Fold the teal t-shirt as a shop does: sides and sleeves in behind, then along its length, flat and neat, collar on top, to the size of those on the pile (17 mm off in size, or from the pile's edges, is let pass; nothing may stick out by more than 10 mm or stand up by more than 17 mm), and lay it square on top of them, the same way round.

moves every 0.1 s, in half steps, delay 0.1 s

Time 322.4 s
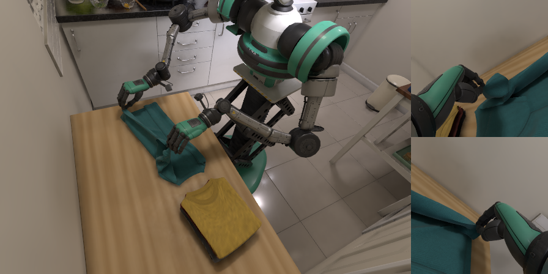C550 R431657417458585469431448449000t512547621i517559626m504556626r488550622l473551610e480603526 L486646362458585469568552551000t515449620i524443626m504452622r488451622l473449609e606637370

R485492486506500493500 L467480474506500493500e458488487
R485494486504500493500 L465484472506500493500
R484494488504500493500 L464486469506500493500
R485496486506500493500 L463492471506500493500
R485498486506500493500 L463494471506500493500
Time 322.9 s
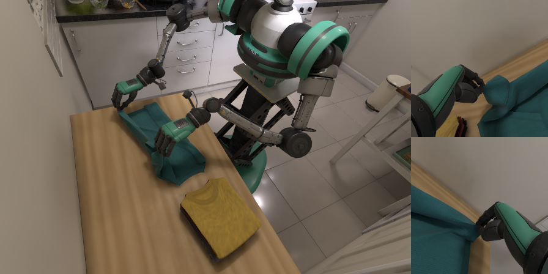C550 R427655414463589473428454447000t512547621i517559626m504556626r488550622l473551610e477601522 L478642356463589473572545553000t515449620i524443626m504452622r488451622l473449609e594634366

R485500486506500493500 L464498469506500493500
R486502489506500491500 L462502469506500493500
R486504489506500491500 L463508471506500493500
R486504489506500491500e489486475 L465512472506500493500
R487506487506500491500 L465516472506500493500
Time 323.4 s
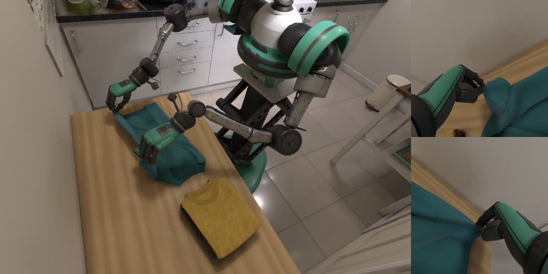C550 R423656410471593478425464445000t512547621i517559626m504556626r488550622l473551610e475599516 L467643347471593479575536555000t515448620i524443626m504452622r488451622l473449609e583630365

R486506489506500493500 L467520474505498495500
R488508489506500493500 L468522477503500495500
R488508491506500493500 L470524477503500495500
R490508490506500493500 L470524477505500495500
R490510492506500493500 L474526478505500495500
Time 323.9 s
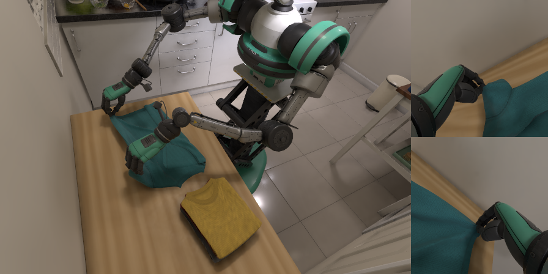C550 R420658407478596483423472443000t512547621i517559626m504556626r488550622l473551610e473597510 L459648341477596483577529557000t515448620i524443626m504452622r488451622l473449609e573625366

R492508492506500493500 L476524480503500497500
R492508492506500493500 L477524483501500496500
R494508492503500495500 L479522485503500497500
R493508494503500497500 L481522485
R493508496503500497500 L483518486502500498500
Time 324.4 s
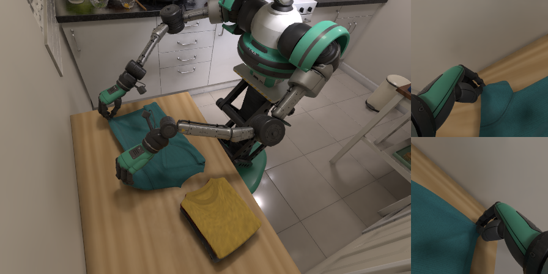C550 R418661405484598488421480442000t512547621i517559626m504556626r488550622l473551610e472597504 L452655336481597486578524558000t515448620i524443626m504452622r488451622l473449609e565621368

R495508495503500497500 L486518489
R495508497503500497500 L488516491500500498500
R495506495 L490516492
R495506495502500498500 L490514492
R497506497 L489514493
